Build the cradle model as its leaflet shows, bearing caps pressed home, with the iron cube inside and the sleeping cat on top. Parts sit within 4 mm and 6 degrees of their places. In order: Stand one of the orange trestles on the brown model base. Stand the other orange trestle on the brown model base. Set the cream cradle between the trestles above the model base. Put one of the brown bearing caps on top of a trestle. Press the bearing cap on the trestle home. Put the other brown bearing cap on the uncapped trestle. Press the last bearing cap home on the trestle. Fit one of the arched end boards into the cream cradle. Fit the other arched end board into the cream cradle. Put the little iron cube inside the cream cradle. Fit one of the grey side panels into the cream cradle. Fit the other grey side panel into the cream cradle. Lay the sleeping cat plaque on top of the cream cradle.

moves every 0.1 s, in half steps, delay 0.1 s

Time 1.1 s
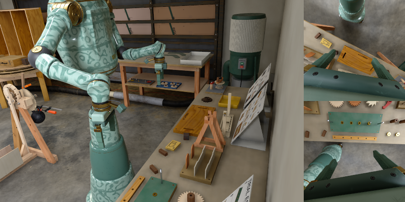C523 R445623453500600501481501402110e384546485 L501629626499600500518500598110e439584660

hold
Le510500518
Le527498543
Le539492561
R500498502 Le546486567
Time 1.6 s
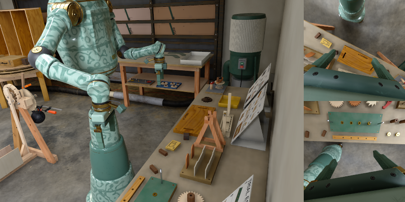C523 R445623453500600501481501402110e385546485 L501629626500600500518500598110e442584664

L500500504e550480567
Le553474563
Le555466557
Le555460553
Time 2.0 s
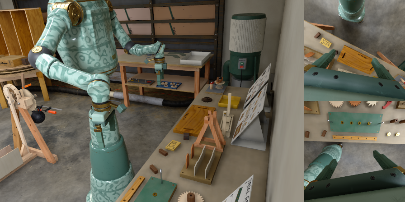C523 R445623453500600501481501402110e384546485 L502629626500600500518500598110e452580677

Le557456547
L500500502e555452539
Le553448533
R502492504500496500500 L504490502e549452523
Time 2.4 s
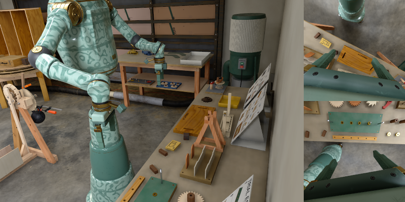C523 R445623453500600501481501402110e384546485 L502629626500600500518500598110e464571687

R506476516500490500500 L512472502500498500500e536464513
R513452534500480500500 L522448497500496500500
R521428552500468500500 L532420493500496500500
R527410563500460500500 L542400493500496500500
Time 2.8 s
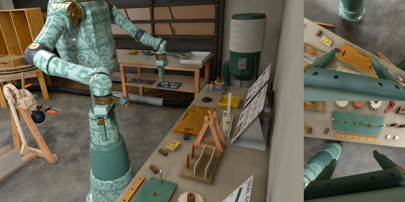C523 R447616457500600500492500400110e383542483 L505622626500600500517500599110e472563690

R532398571500456500500 L550388493500496500500
R534394575500454500500 L552382491500494500500
R534394577500454500500e516438484 L550380491500494500500
R532396575502454500500e520456490 L550382491500494500460
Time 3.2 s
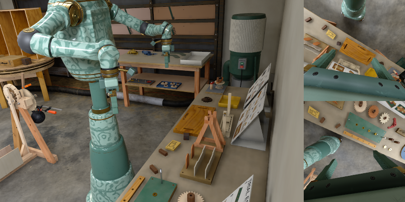C523 R454595472500600499524499403110e383528479 L515598624500600500513500599110e481551688

R530394575502452500500e524476493 L550382491500494500460
R530392575502452500500e534502497 L550382491500494500460
R532394573502454500500 L550384493500496500460
R534396573502454500500 L550382491500496500468
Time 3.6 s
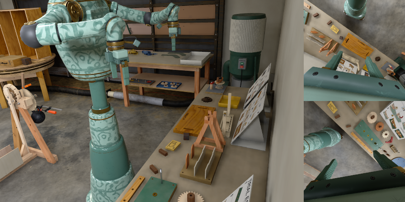C523 R460573488500600500555499417110e388523477 L526573622500600500509500600070e490535684

R532402569500456500500 L548392493500494500500
R527412561500462500500 L540406493
R521432548500470500500 L530428495500496500500e505450470
R513456532500480500500 L518452498e501472478
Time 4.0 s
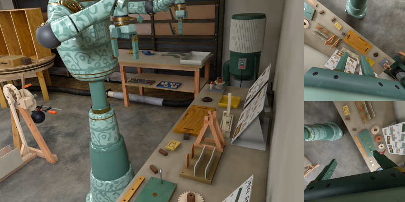C523 R467553501500600499577499436110e401524477 L536551620500600500506500600038e494517677

R504478514 L508478500
L500492500
L498500500
hold
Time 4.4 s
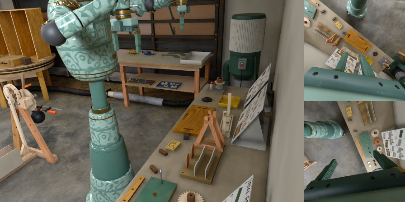C523 R468550504500600499581499441110e406522478 L537547620500600500505500600038e494513674

R500500502e498486498
Re494474496
Re488468494
R498498500502500500500e490468496
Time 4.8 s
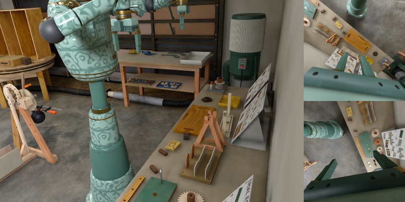C523 R468550504500600499581499441110e405520477 L537547620500600500505500600038e494513674

Re490468496
Re490470496
Re494470496
Re494476496
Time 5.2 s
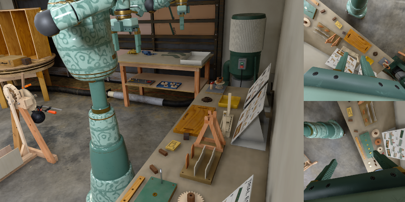C523 R468550504500600500581500441110e403513477 L537547620500600500505500600038e494513674

Re494476502
Re496474502
Re496472502
hold
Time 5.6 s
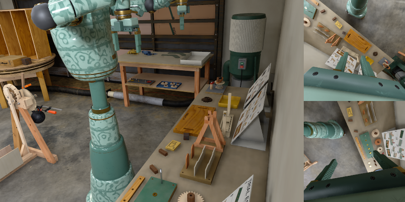C523 R468550504500600500581500441110e402508476 L537547620500600500505500600038e494513674

R500500502e498478502
Re496472502
Re494472502
Re498472504
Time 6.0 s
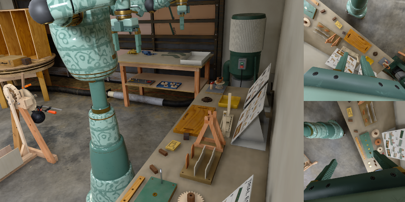C523 R468550504500600500581500441110e401503477 L537547620500600500505500600038e494513674

Re496470504
Re498466506
Re496468506
Re498464508
